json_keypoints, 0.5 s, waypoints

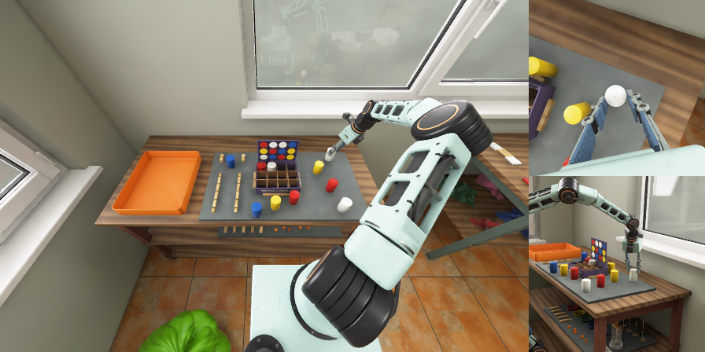R 664 -227 105, 25 18 -95, 59 -81 0, 43. Base. Head 0 52. Camera -3 134 736, 62 0 -78, 0 -100 0
{"arm": {"points": [634.1, -248.6, 219.1, 645.7, -201.5, 104.9, 682.7, -251.9, 105.0]}, "base": [0.0, 0.0, 0.000], "head": [0.000, 0.900]}

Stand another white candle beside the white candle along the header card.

{"arm": {"points": [597.3, -187.8, 292.0, 609.7, -142.0, 177.9, 644.6, -189.5, 177.9]}}
